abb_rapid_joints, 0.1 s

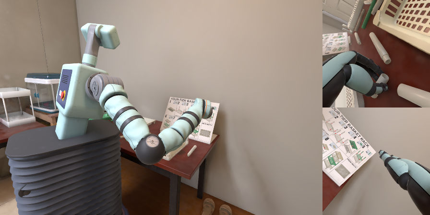R joints 9 58 20 110 87 -52 1, 548 -410 848, 46 16 -87, 83 28 49, 25, tips 47 87 62, 22 120 82, 4 129 86. L joints 7 76 -22 100 -81 42 80, 421 391 626, 25 7 -97, -26 96 0, 14, tips 13 -23 105, 20 -50 106, 5 -49 106. Torso joints 132. Base. Camera -140 -850 1109, 63 74 -24, 77 -64 2
T_ROB_R: MoveAbsJ [9.2,57.6,20.1,110.0,87.3,-51.9,1.0], vmax, fine, tool0;
T_ROB_R: g_MoveTo 24.9;
T_ROB_R: Set_thumb [46.6,87.0,62.4];
T_ROB_R: Set_index [22.1,120.2,81.7];
T_ROB_R: Set_middle [3.8,128.9,85.6];
T_ROB_L: MoveAbsJ [7.0,76.5,-22.2,99.5,-81.1,41.8,79.8], vmax, fine, tool0;
T_ROB_L: g_MoveTo 14.2;
T_ROB_L: Set_thumb [12.8,-22.5,105.2];
T_ROB_L: Set_index [20.3,-49.5,106.0];
T_ROB_L: Set_middle [5.0,-49.1,106.1];
Set_torso [131.9];
Set_base [0.0,0.0,0.0];

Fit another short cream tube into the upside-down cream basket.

T_ROB_R: MoveAbsJ [9.2,57.7,20.2,110.1,87.4,-51.9,1.1], vmax, fine, tool0;
T_ROB_R: g_MoveTo 24.7;
T_ROB_R: Set_thumb [46.7,87.0,62.5];
T_ROB_R: Set_middle [3.8,128.2,86.0];
T_ROB_L: MoveAbsJ [5.5,77.3,-19.7,101.2,-82.0,42.7,81.1], vmax, fine, tool0;
T_ROB_L: g_MoveTo 0.0;
T_ROB_L: Set_thumb [14.3,-38.8,99.7];
T_ROB_L: Set_index [19.2,-43.7,103.1];
T_ROB_L: Set_middle [5.0,-42.6,102.1];
Set_base [0.1,0.1,0.0];
